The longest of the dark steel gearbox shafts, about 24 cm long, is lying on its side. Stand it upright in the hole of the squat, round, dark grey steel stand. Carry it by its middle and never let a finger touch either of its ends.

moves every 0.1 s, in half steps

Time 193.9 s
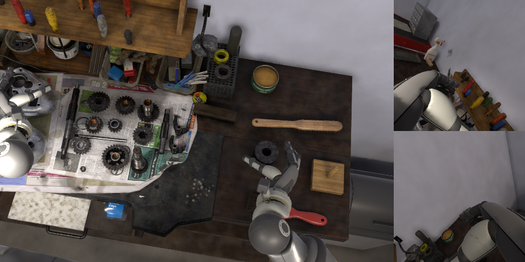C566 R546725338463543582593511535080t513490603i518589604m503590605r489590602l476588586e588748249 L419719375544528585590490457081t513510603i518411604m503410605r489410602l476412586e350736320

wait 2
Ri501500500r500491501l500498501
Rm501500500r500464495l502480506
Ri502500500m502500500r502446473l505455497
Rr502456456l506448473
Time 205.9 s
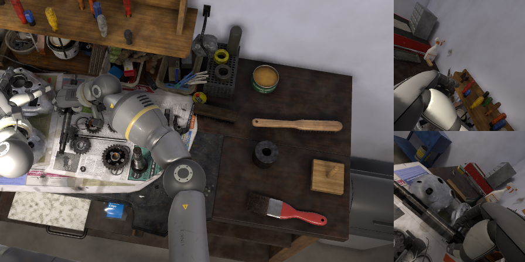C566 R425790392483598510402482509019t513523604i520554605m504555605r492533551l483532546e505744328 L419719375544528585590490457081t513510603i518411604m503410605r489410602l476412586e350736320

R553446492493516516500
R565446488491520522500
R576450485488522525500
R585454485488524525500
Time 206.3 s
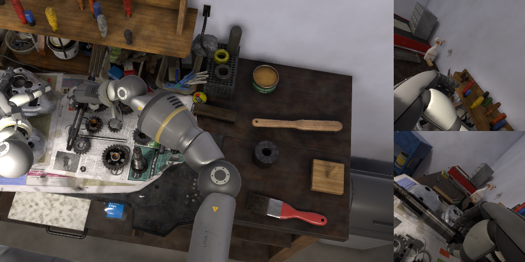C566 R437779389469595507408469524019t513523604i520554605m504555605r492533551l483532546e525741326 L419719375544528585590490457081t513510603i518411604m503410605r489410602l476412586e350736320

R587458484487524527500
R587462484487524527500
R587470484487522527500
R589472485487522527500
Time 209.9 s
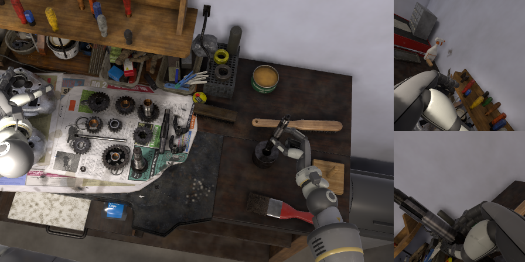C566 R563769367417506555555508583019t509523604i520553605m504556605r492533551l483532546e588751247 L419719375544528585590490457081t513510603i518411604m503410605r489410602l476412586e350736320

R498498499498500499500
R496500501494500500500
R497502501489500501500
R500504500
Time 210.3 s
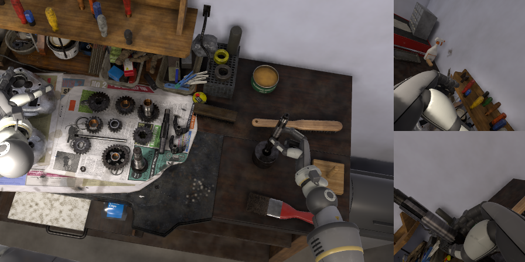C566 R563770367417508554555512583019t509523604i520553605m504556605r492533551l483532546e588750248 L419719375544528585590490457081t513510603i518411604m503410605r489410602l476412586e350736320

R501506498
R499510497
R500508500
R500510500
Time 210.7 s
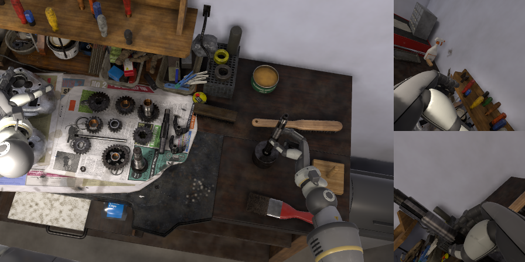C566 R563772367417508555555512582019t509523604i520553605m504556605r492533551l483532546e588750248 L419719375544528585590490457081t513510603i518411604m503410605r489410602l476412586e350736320

R498508499
R498508499
R498508499
R501510498
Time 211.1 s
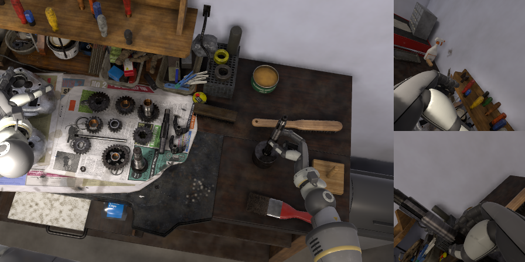C566 R563775367417508555555512582019t509523604i520553605m504556605r492533551l483532546e588752248 L419719375544528585590490457081t513510603i518411604m503410605r489410602l476412586e350736320

R501508498
R498508499
R498508499
R498510499
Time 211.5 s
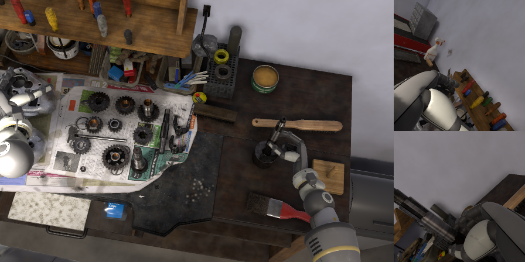C566 R563777367417508554555512583019t509523604i520553605m504556605r492533551l483532546e587753248 L419719375544528585590490457081t513510603i518411604m503410605r489410602l476412586e350736320

R501508498
R501508498
R501508498
R500508500
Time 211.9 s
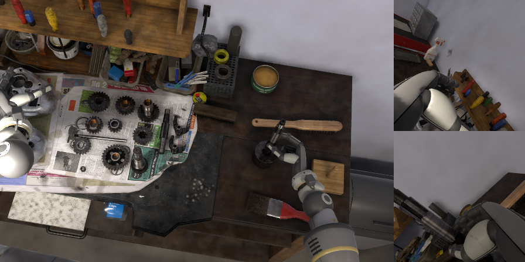C566 R563780367417508554555512583019t509523604i520553605m504556605r492533551l483532546e587754249 L419719375544528585590490457081t513510603i518411604m503410605r489410602l476412586e350736320

R500508500
R498510499
R498508499
R498508499
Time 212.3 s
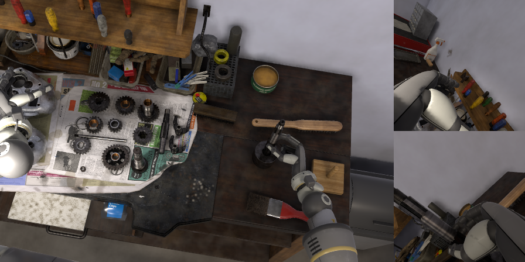C566 R563781367417508555555512583019t510523604i520553605m504556605r492533551l483532546e587755249 L419719375544528585590490457081t513510603i518411604m503410605r489410602l476412586e350736320

R500496500
hold
hold
hold
